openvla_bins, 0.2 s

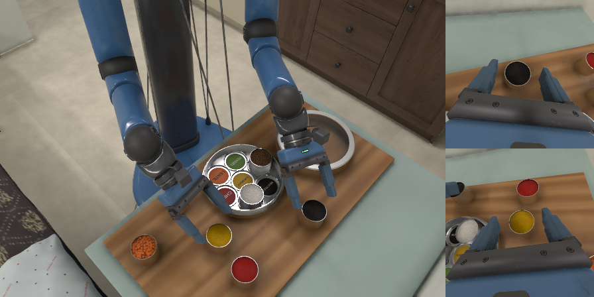R -22 159 807, 63 75 18, -61 63 -48, 78. L 206 110 853, 29 96 1, -93 28 -23, 78. Camera 1613, 1 -60 -80

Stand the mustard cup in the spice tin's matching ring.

128 128 128 128 128 128 212 129 138 133 128 128 128 211
